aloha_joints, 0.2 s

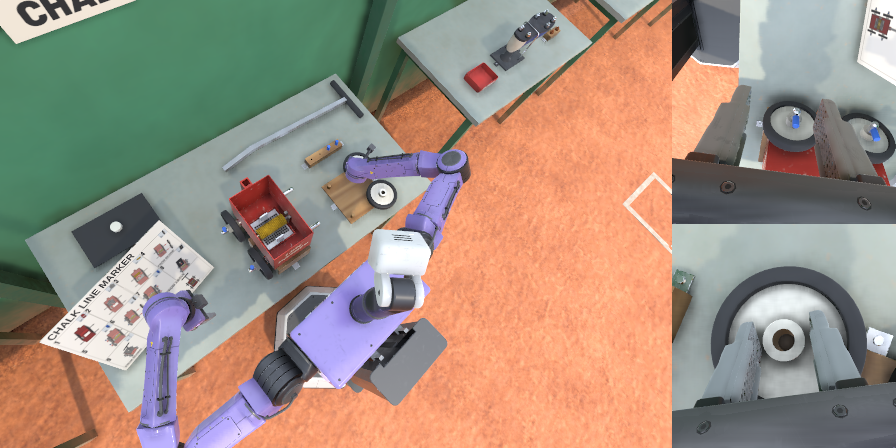R joints 124 76 21 115 18 81 98, 437 -505 55, 26 -56 -79, -91 -42 0, 41. L joints 155 94 38 134 -34 -114 -13, 347 286 261, -2 -25 -97, 100 -8 0, 52. Torso joints 745. Base. Camera 128 198 1321, 13 -33 -93, -68 -71 15
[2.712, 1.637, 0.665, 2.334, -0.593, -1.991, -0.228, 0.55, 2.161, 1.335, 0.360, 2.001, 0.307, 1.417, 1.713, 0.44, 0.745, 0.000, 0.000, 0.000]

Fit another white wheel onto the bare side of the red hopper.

[2.712, 1.637, 0.665, 2.334, -0.593, -1.991, -0.228, 0.55, 2.160, 1.334, 0.361, 2.001, 0.307, 1.417, 1.714, 0.01, 0.745, 0.000, 0.000, 0.000]
